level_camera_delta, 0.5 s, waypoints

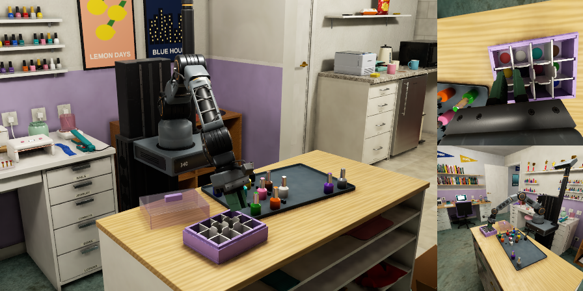R 53 523 1110, 30 90 -31, -72 0 -70, 14. Base. Camera 622, 0 30 95, 100 0 0

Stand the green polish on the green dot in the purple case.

R563484632500441500513 B500500500
